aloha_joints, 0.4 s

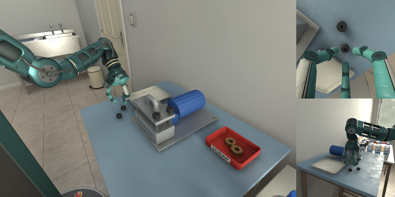R joints -78 28 71 -41 -108 -85, 239 414 62, 0 -1 -100, -89 46 0, 37, tips 0 -27 152, 23 13 153, -23 13 152. Torso joints 781. Base. Camera 590 -107 435, -32 79 -52, 94 34 -6
[-1.359, 0.497, 1.247, -0.712, -1.877, -1.482, 0.25, 0.000, -0.027, 0.152, 0.023, 0.013, 0.153, -0.023, 0.013, 0.152, 0.781, 0.000, 0.000, 0.000]

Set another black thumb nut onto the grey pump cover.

[-1.357, 0.497, 1.191, -0.696, -1.835, -1.442, 0.25, 0.000, -0.026, 0.152, 0.023, 0.013, 0.153, -0.024, 0.014, 0.152, 0.781, 0.000, 0.000, 0.000]
